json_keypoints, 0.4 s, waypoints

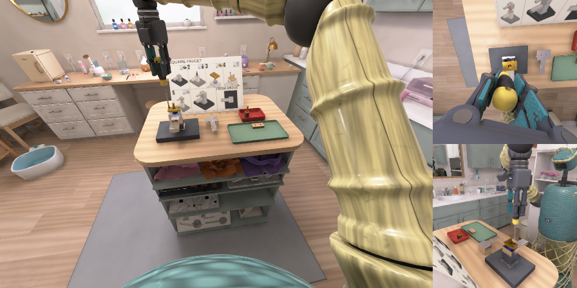R 770 155 298, 0 2 -100, -27 -96 -1, 31. Base. Camera 131 -34 463, 76 -2 -65, -4 -100 -2
{"arm": {"points": [770.3, 152.9, 417.7, 777.0, 179.0, 298.1, 763.4, 130.4, 297.3]}, "base": [0.0, 0.0, 0.000]}

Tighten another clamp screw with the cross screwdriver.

{"arm": {"points": [769.2, 155.1, 415.3, 787.1, 163.3, 295.2, 749.5, 147.4, 295.5]}, "base": [-0.1, 0.1, 0.000]}
